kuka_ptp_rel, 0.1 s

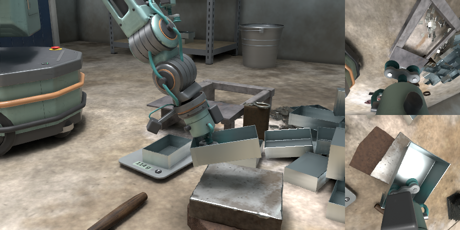R joints 110 44 -9 72 -5 -6 -66, 560 -661 140, 42 -20 -88, 28 -90 34, 0. L joints 130 -1 31 86 15 -39 71, 602 27 355, 7 -24 -97, 87 -45 17, 40. Torso joints 18. Camera 340 -1299 458, 19 93 -32, 98 -20 -1

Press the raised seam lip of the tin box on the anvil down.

R: PTP_REL {A1 -0.11, A2 -0.01, A3 -1.03, A4 0.77, A5 -2.12, A6 2.72, A7 -3.25}
